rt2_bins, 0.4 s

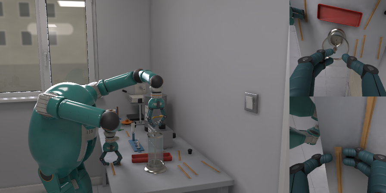R 236 34 -1, 0 1 -100, 86 51 1, 20, tips 0 -19 129, 12 18 130, -12 18 130. L 510 49 261, -1 0 -100, 87 49 -1, 18, tips 0 18 146, 12 -18 147, -12 -17 146. Base. Camera 840 -1266 614, -28 95 -15, 96 29 -2

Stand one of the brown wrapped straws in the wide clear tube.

0 128 128 130 128 128 128 236 128 133 128 128 123 128 128 123 128 128 128 128 128 128 128 217 128 128 128 128 128 128 128 128 128 128 128 128
